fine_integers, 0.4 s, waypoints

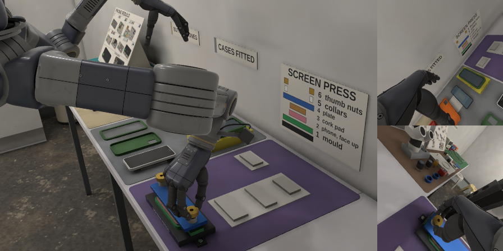R 376 -238 72, 0 0 -100, -96 -28 0, 21, tips 14 29 124, 24 66 125, 6 65 125, -10 40 63, -21 39 56. L 556 251 312, 0 -1 -100, -95 31 0, 96, tips 15 12 123, 21 -106 124, 4 -106 125, -13 -107 122, -28 -104 102. Base. Camera 107 -877 610, 36 82 -44, 89 -44 -9
37551,-23788,7210,25143,-18773,26,2133,1447,2901,12374,2375,6571,12510,615,6498,12496,-965,4048,6283,-2070,3926,5649,55578,25118,31214,18400,-25416,96,9600,1502,1196,12309,2112,-10563,12425,398,-10616,12531,-1257,-10692,12153,-2815,-10436,10223,0,0,0

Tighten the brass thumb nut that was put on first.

37485,-23814,7295,14758,-27731,36,606,1647,3901,12174,2346,5994,12436,608,6035,12411,-1009,4051,5873,-2079,3978,5368,55524,25074,31238,18409,-25429,103,9600,1502,1195,12310,2112,-10562,12425,397,-10616,12531,-1257,-10692,12153,-2815,-10435,10223,0,-1,0
